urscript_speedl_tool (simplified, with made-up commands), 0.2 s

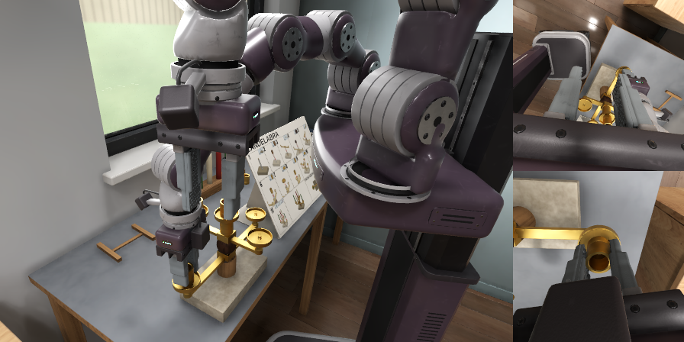R -115 433 428, 0 100 0, -30 0 -96, 28. L -44 188 296, 0 100 -1, -96 0 28, 40. Base. Camera 582, 2 44 90, 100 -5 0

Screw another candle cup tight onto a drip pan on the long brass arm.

right: speedl(in_tool([0.002, 0.000, 0.000, 0.00, 0.00, 2.15]), a=5)
right: rq_move(203)
left: speedl(in_tool([0.000, 0.000, 0.000, 0.00, 0.00, 0.00]), a=5)
left: rq_move(146)
set_base([0.000, 0.000, 0.00])
